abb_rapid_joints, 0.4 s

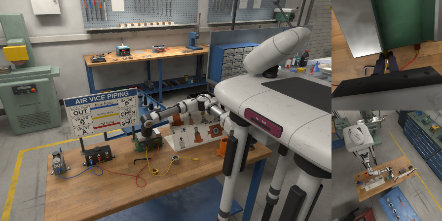R joints 8 92 -100 97 80 -79 90, 683 339 47, 18 0 -98, 2 -100 0, 12. Torso joints 686. Base. Camera -383 663 880, 82 -35 -46, -40 -92 0
MoveAbsJ [7.9,91.7,-100.3,97.2,79.7,-79.5,90.1], vmax, fine, tool0;
g_MoveTo 12.5;
Set_torso [686.3];
Set_base [0.0,0.0,0.0];

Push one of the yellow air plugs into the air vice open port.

MoveAbsJ [7.9,91.8,-100.3,96.7,79.3,-79.4,89.7], vmax, fine, tool0;
g_MoveTo 0.0;
Set_base [0.1,0.2,0.0];
